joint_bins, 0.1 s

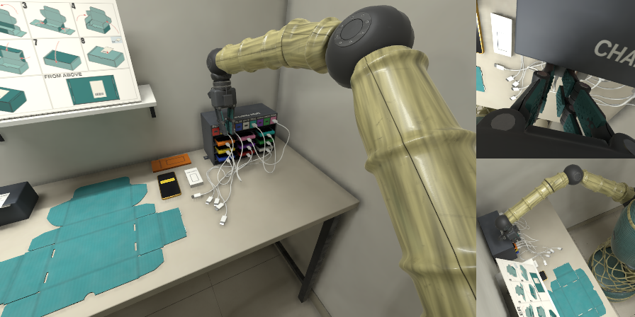R joints 125 -1 43 59 -32 -87 11, 858 70 180, -17 -8 -98, 44 -90 0, 15. Torso joints 485. Base. Camera 137 2 533, 83 3 -56, 3 -100 0

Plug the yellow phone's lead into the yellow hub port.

127 127 128 125 128 127 127 0 128 128 128 128
